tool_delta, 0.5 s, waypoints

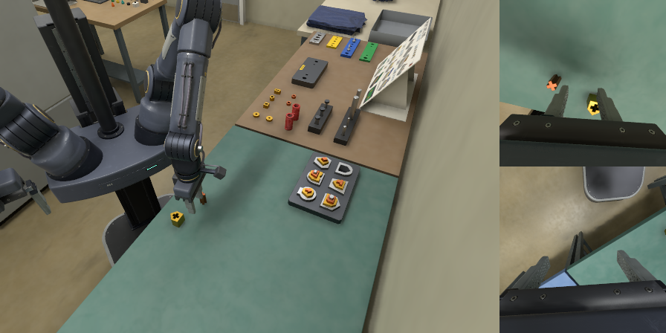R -511 567 379, 0 100 0, 83 0 55, 110. L -163 728 549, 0 100 0, -26 0 -97, 46. Base. Camera 807, 0 72 69, 100 1 0

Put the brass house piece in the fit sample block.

R500500500500500500500 L442531519499500522500 B500500500
